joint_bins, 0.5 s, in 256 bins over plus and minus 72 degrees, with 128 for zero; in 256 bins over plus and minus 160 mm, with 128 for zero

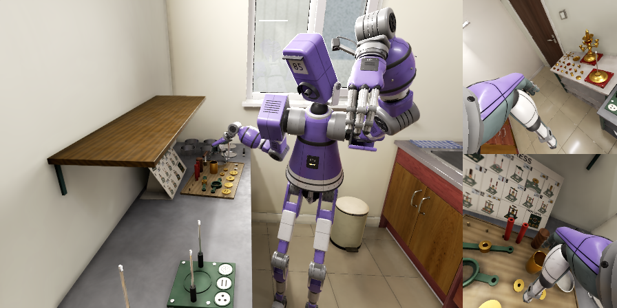R joints -20 -3 106 109 48 -77 2, -153 -577 121, 9 3 -100, -1 -100 -3, 71, tips 15 -12 123, 15 103 125, 6 44 74, -10 40 66. L joints 131 12 -42 54 48 -112 26, 586 122 620, 0 0 -100, -100 0 0, 96, tips 15 12 123, 21 -106 124, 4 -106 125, -13 -107 122. Torso joints 471. Base. Camera 1240 104 783, -85 -36 -38, -39 92 0

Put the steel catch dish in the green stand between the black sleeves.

130 140 139 88 116 146 115 187 128 128 128 128 128 128 128 128 128 128 128 128 128 128 128 128 128 128 128 255 128 128 128 128 128 128 128 128 128 128 128 128 127 128 128 128
